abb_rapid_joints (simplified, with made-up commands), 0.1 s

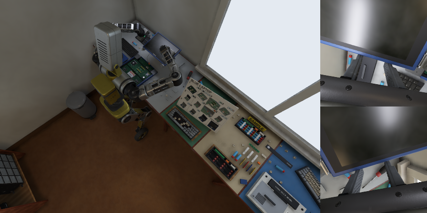R joints 104 29 -101 96 77 -77 -18, 540 -101 196, 44 -3 -90, 90 -3 44, 48. L joints 102 50 -98 99 78 -73 -41, 551 239 196, 44 0 -90, -90 3 -44, 48. Torso joints 348. Base. Camera -164 -721 1268, 27 31 -91, 72 -69 -2
T_ROB_R: MoveAbsJ [104.1,28.9,-100.6,96.4,76.7,-76.7,-18.3], v10, fine, tool0;
T_ROB_R: g_MoveTo 47.7;
T_ROB_L: MoveAbsJ [102.2,50.4,-98.4,98.8,77.7,-72.7,-40.8], v10, fine, tool0;
T_ROB_L: g_MoveTo 47.7;
Set_torso [347.9];
Set_base [0.0,0.0,0.0];

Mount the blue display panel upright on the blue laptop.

T_ROB_R: MoveAbsJ [105.8,25.9,-99.6,104.9,72.0,-77.1,-7.3], v400, fine, tool0;
T_ROB_L: MoveAbsJ [103.5,58.9,-97.5,110.5,75.2,-69.7,-39.0], v500, fine, tool0;
T_ROB_L: g_MoveTo 47.8;
Set_torso [346.8];
Set_base [0.1,0.0,0.0];
